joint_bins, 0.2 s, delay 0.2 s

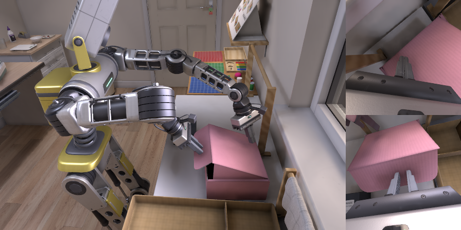R joints 108 17 -129 124 -136 69 124, 433 -69 168, 64 0 -77, 0 -100 0, 19. L joints 90 -1 -117 38 112 -51 -18, 647 4 152, 30 -23 -93, -79 -60 -12, 0. Torso joints 433. Base. Camera 418 -803 810, -9 83 -55, 100 6 -6

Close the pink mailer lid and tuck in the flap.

129 128 128 129 129 128 128 43 125 127 128 124 126 132 128 11 128 128 128 128
